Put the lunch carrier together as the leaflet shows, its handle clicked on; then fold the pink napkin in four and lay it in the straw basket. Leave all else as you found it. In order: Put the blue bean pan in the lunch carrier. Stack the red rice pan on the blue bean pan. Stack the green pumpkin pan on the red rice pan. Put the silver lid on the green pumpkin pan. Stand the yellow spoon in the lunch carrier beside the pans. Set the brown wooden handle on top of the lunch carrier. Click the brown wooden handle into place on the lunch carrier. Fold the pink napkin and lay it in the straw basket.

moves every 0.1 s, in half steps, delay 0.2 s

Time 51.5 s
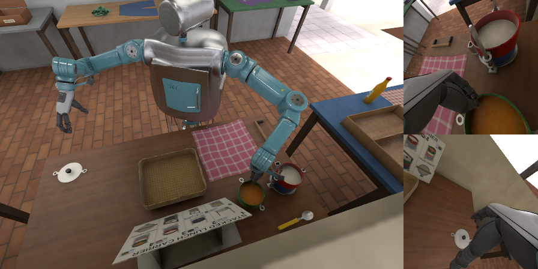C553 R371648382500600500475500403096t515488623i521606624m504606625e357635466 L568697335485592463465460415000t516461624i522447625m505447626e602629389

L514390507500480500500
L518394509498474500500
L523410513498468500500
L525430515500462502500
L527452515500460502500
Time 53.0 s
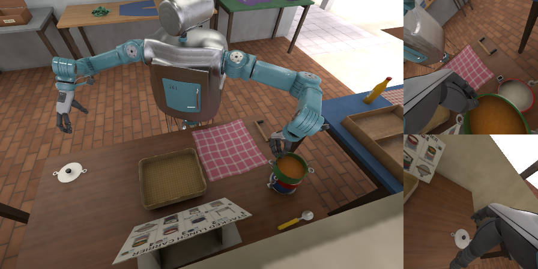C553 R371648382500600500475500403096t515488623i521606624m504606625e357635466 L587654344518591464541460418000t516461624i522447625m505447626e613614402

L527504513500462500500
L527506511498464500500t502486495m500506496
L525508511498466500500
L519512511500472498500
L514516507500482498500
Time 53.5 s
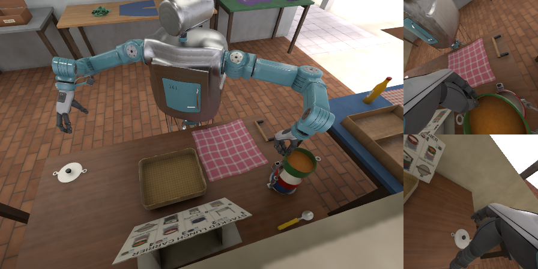C553 R371648382500600500475500403096t515488623i521606624m504606625e357635466 L595656348529591472567459437000t516461624i522447625m505447626e616611408

L506510504500492498500
hold
hold
L500498500498500500500
hold
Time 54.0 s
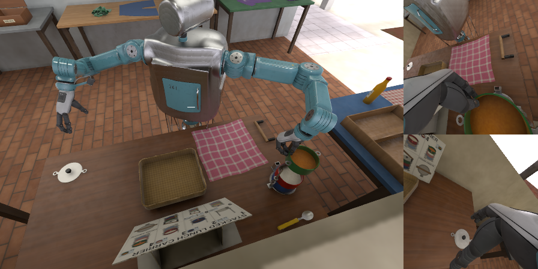C553 R371648382500600500475500403096t515488623i521606624m504606625e357635466 L598658350534591477575459448000t516461624i522447625m505447625e617610411

hold
L500498500500500498500
hold
hold
L498510500500506500500
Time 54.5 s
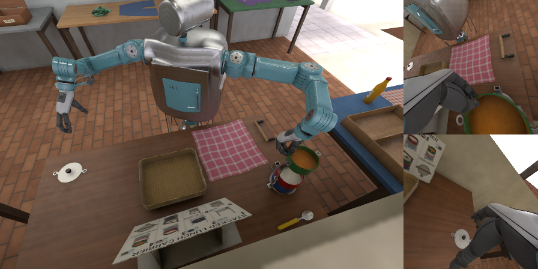C553 R371648382500600500475500403096t515488623i521606624m504606625e357635466 L598658349533591477575459448000t516461624i522447625m505447625e617610412

L498524500500510500500
L500536498498508498500
L500540500
L500538500m500505498
L498532500500500500500
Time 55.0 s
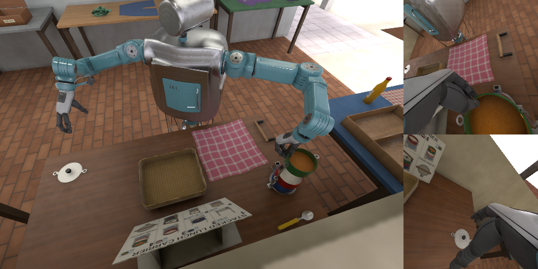C553 R371648382500600500475500403096t515488623i521606624m504606625e357635466 L598663349532591475573459445000t516461624i522447625m505447625e617610411

L498518500
hold
hold
hold
L500504500
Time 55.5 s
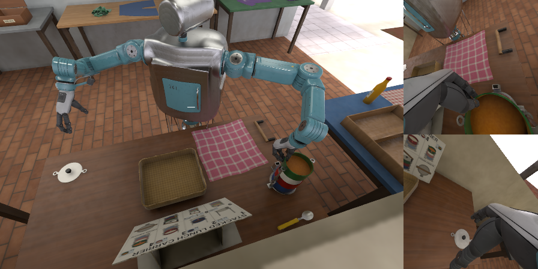C553 R371648382500600500475500403096t515488623i521606624m504606625e357635466 L598670349532591475572459444000t516461624i522447625m504448625e617611411

L500512502498502498500
L500516502
L500516502
L500510500
hold
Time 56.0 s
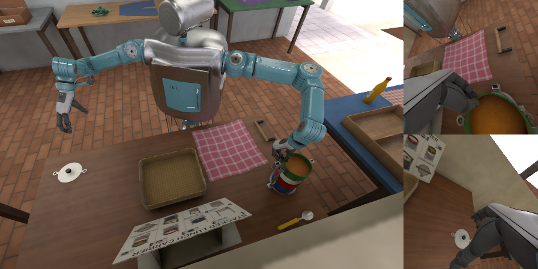C553 R371648382500600500475500403096t515488623i521606624m504606625e357635466 L598673349532591474572459444000t516461624i522447625m504448625e617611412

hold
hold
L500518500
L502536500500498498500
L502538500
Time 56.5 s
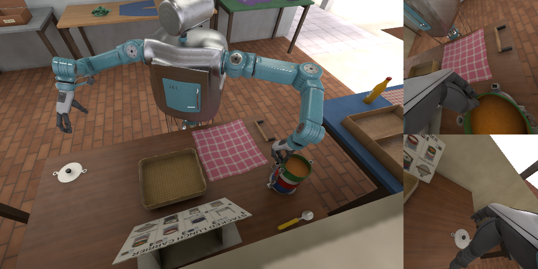C553 R371648382500600500475500403096t515488623i521606624m504606625e357635466 L598674349532591474572459444000t516461624i522447625m504448625e617611412

L500526500
L498514500
hold
hold
hold
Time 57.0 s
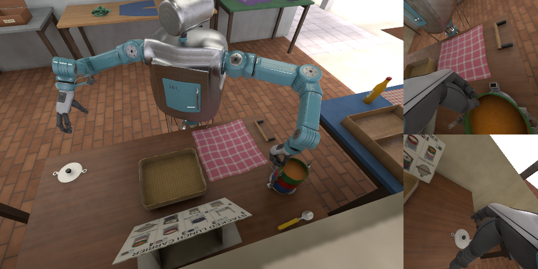C553 R371648382500600500475500403096t515488623i521606624m504606625e357635466 L598682349533591475572458445000t516461624i522447625m504448625e616613410

L500498500500500500500t500493498i499505498m500502499
Lt499500500i500501500m500501500
L500496500t500501500i500499500m500499500
Lt500501500i500498500m500498500
L500496500t500501500i500498500m500497500
L500494500t500502500i500497500m500496500
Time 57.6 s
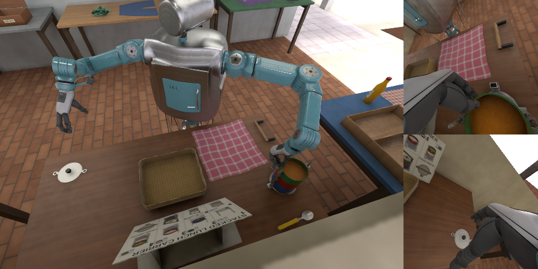C553 R371648382500600500475500403096t515488623i521606624m504606625e357635466 L598682349533591475572459445002t516463625i522445626m504447625e616613410

L500478500t500508499i500492499m500491500
L500458500t500508499i500491499m500490500
L500438500i499493500
L500428500t499503500
L500436500
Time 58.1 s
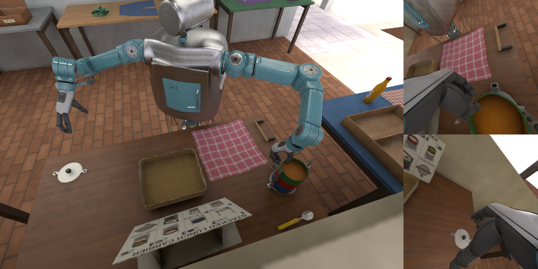C553 R371648382500600500475500403096t515488623i521606624m504606625e357635466 L598675349533591474572458445018t516470624i522437625m504437625e617612411

L500454500
L500474500
hold
hold
hold
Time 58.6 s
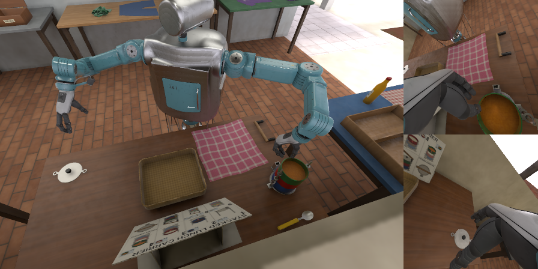C553 R371648382500600500475500403096t515488623i521606624m504606625e357635466 L598662349533591475572458445023t515472624i521435625m504435625e617610412

hold
B500499500
B501494497
B502485493
B504474489
B506464485
B507455481
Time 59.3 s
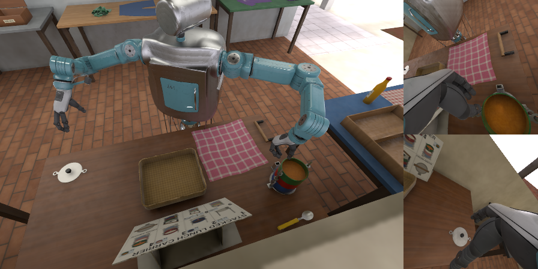C553 R366648385499600500474500403096t515488623i521606624m504606625e354635468 L593663348532591474571459444023t515472624i521435625m504435625e613610411

B508448478
B509443475
B509439473
B509437472
B509436472
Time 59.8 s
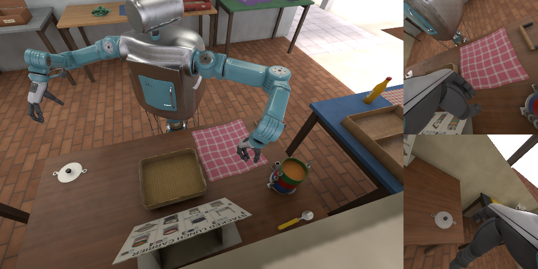C553 R331648399499600500466500406096t515488623i521606624m504606625e328635482 L554663343530591472566459438023t515472624i521435625m504435625e583610404

B509437473
B509441474
B508446476
B507452479
B506459483
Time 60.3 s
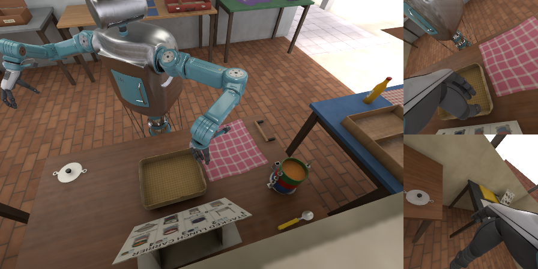C553 R290648421500600500456500410096t515488623i521606624m504606625e296635504 L505662342527591468559458431023t515472624i521435625m504435625e540610400

B505468486
B504479490
B502490495
hold
hold
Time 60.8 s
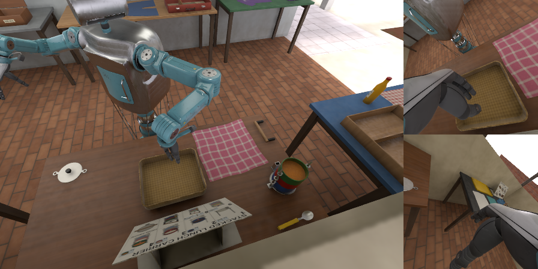C553 R269648434500600500451500413096t515488623i521606624m504606625e277635519 L480662344526591467555458428023t515472624i521435625m504435625e515610399

hold
hold
hold
hold
hold
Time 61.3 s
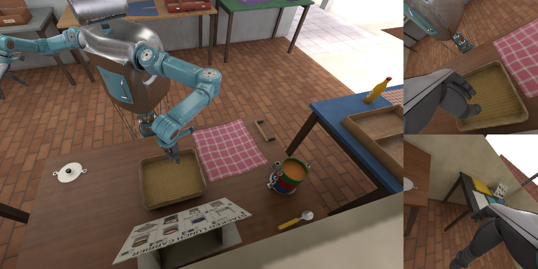C553 R270648434500600500451500413096t515488623i521606624m504606625e277635519 L480663343525591467555458428023t515472624i521435625m504435625e514610399

L476502501498488502500t500506500i500494500m500494500
L446506503498472506500t500509500i500491500m500491500
L420512506496458508500
L402518507494450510500
L392522507495444512500
L388522507495442514500
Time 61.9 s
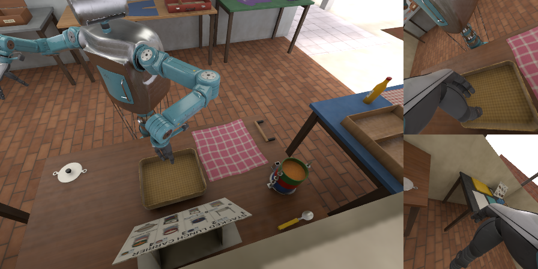C553 R269648434500600500451500413096t515488623i521606624m504606625e277635519 L471664344528591470569459440038t515479624i521427625m504427625e513611397

L388524507495442514500
L390524507495442512500
L390524507495442512500
L390524507495442514500
L390524507495442514500
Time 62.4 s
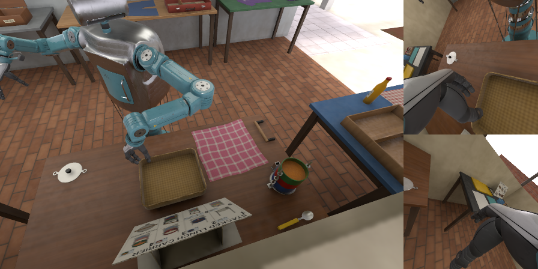C553 R270648434500600500451500413096t515488623i521606624m504606625e277635519 L442670346531593481593466485040t515481624i521426625m504426625e506618389

L392524507495442512500e438538459
L392524507495442512500
L390522507495442512500
L390524509495442514500
L392524507493442514500
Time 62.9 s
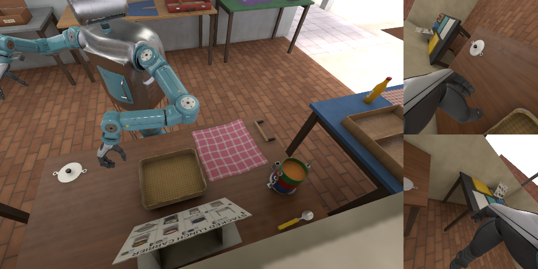C553 R269648434499600500451500413096t515488623i521606624m504606625e277635519 L412677349528596492590477536040t515481624i521426625m504426625e491629378

L394524507495440512500
L392524507495440512500
L392524507495442512500
L394526509493444512500e376530510
L398526509492444510500e377522518
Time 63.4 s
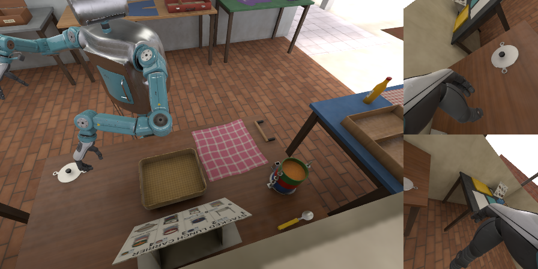C553 R270648434499600500451500413096t515488623i521606624m504606625e277635519 L383683351518598500560488579040t515481624i521426625m504426625e462642372

L402526507494446510500
L404528507494448510500
L408530508494450510500
L414532508494454510500
L422536508496458508500e400482553
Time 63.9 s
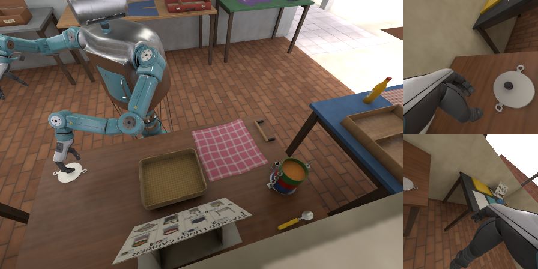C553 R269648434499600500451500413096t515488623i521606624m504606625e277635519 L355690353508600502515497599040t515481624i521426625m504426625e429648378

L442538505496468506500e422474540
L464534500496480506500e447478529
L484520499498490504500e475490515
L496506498
L500502500
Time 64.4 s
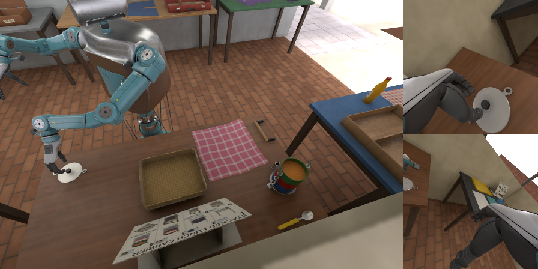C553 R269648434500600500451500413096t515488623i521606624m504606625e277635519 L337699355501600500483500598040t515481624i521426625m504426625e405645390

hold
hold
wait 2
L502502500
hold
L502500500
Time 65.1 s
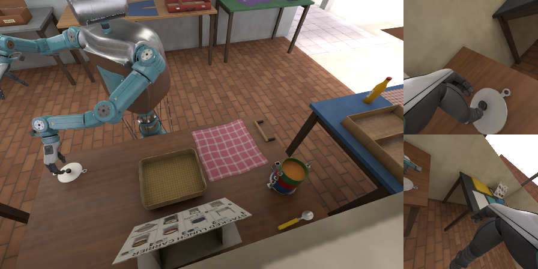C553 R269648434500600500451500413096t515488623i521606624m504606625e277635519 L337700355500600500481500598040t515481624i521426625m504426625e404644391

hold
hold
L502516498
L506534498500502500500e500502498
L504542498e498498500
L502540498e494498504
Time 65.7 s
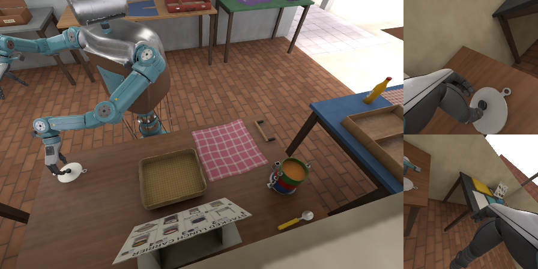C553 R269648434500600500451500413096t515488623i521606624m504606625e277635519 L337702354500600500481500598040t515481624i521426625m504426625e405645391

L500534500e492502508
L500524500
L502514500
hold
hold
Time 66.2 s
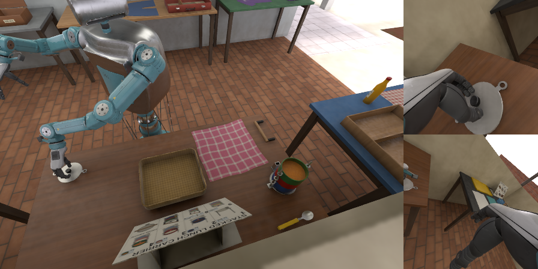C553 R269648434500600500451500413096t515488623i521606624m504606625e277635519 L338711354500600500482500598040t515481624i521426625m504426625e404645392

hold
Lt500495500i500505500m500505500
hold
Li500505500
Lt500496500i500506500m500505500
Li500505500
Lt500497500i500506500m500505500
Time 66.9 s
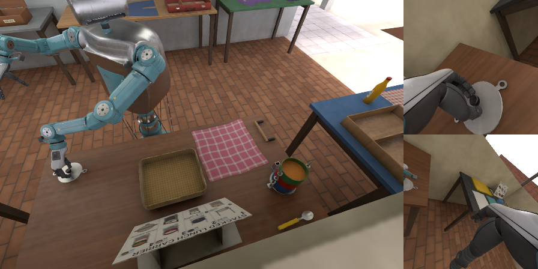C553 R269648434500600500451500413096t515488623i521606624m504606625e277635519 L338711354500600500482500598031t515477624i521430625m504430625e404645393

Lt500497500i500506500m500505500
Lt500496500i500506500m500505500
Lt500501500i500501499m500505500
Li500500499m500505500
Lm500505500
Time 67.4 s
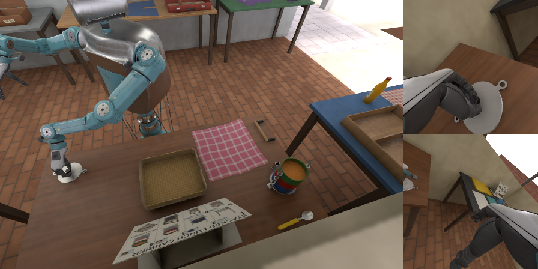C553 R269648434500600500451500413096t515488623i521606624m504606625e277635519 L338711354500600500482500598020t515473624i521438626m504438625e404645393

Lm500505500
Lt500496500i500501500m500500499
Lt501492499i500503499m500500499
Lt500493499m500499500
Lm500501500
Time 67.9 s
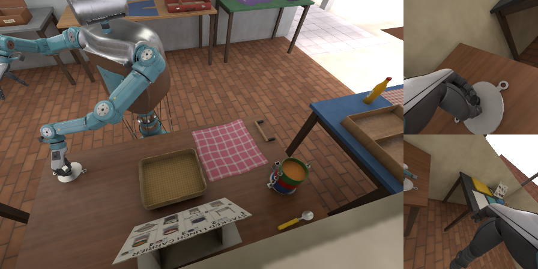C553 R269648434500600500451500413096t515488623i521606624m504606625e277635519 L338711354500600500482500598019t515475624i521438625m504443625e404645393

Lt500494498i500504499
Lm500502499
Lt501493499i499506499m500503499
L500496500
L500480500
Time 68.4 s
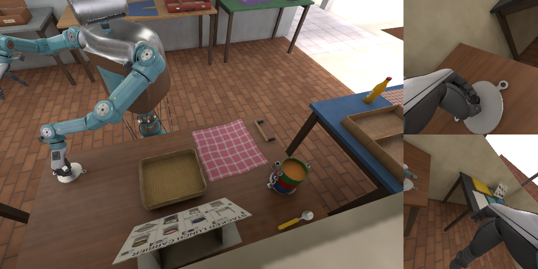C553 R269648434500600500451500413096t515488623i521606624m504606625e277635519 L338711354500600500482500598017t515472624i521438625m504442625e404645393

L500458500
L500436500e509464470
L498420500t500492498i500506498e506452466
L500412498t500491498i500507498e506444466
L500418500t500490497e505448474
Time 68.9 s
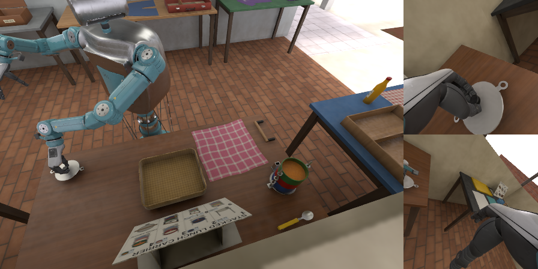C553 R269648434500600500451500413096t515488623i521606624m504606625e277635519 L338703354500600500482500598017t515472625i521438626m504443625e405642389

L500434500t501489497i500507498
L500456500
L500478500
hold
L500498500
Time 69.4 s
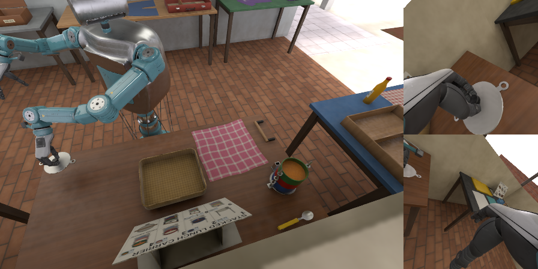C553 R269648434500600500451500413096t515488623i521606624m504606625e277635519 L338684354500600500482500598016t515472624i522438626m504443625e407631383

hold
hold
B499502501
B498508503
B495517506
Li499508497 B492526509
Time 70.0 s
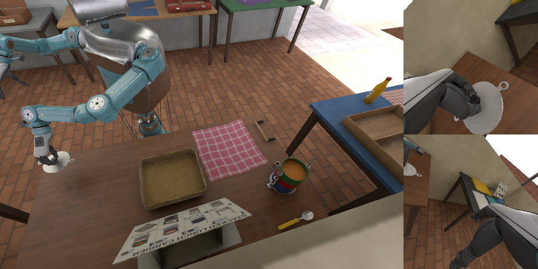C553 R270648434500600500451500413096t515488623i521606624m504606625e277635519 L338683354500600500482500598016t515472624i522438626m504443625e407630383

B489534512
B487540515
B485547517
B483552519
B482557520
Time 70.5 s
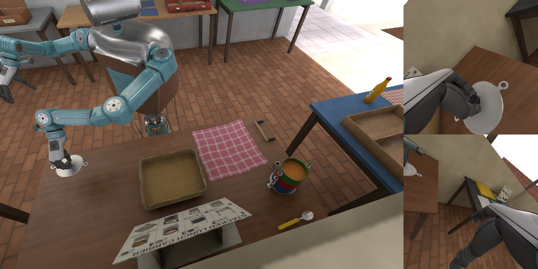C553 R288648425500600500455500411096t515488623i521606624m504606625e292635511 L359683348500600500478500598016t515472624i521438625m504443625e427630380

B481560522
B480562523
B479563523
B479564523
B480562523
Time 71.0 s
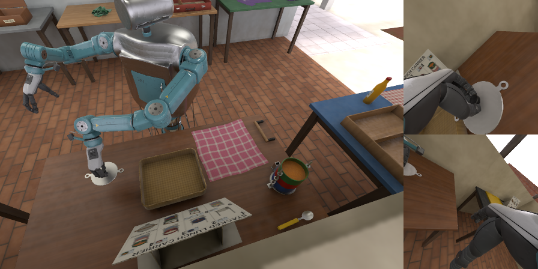C553 R326648410500600500462500407096t515488623i521606624m504606625e323635495 L404683339500600500470500595016t515472624i521438625m504443625e469630375

B481560522
B482556521
B483552519
B485546517
B487540514
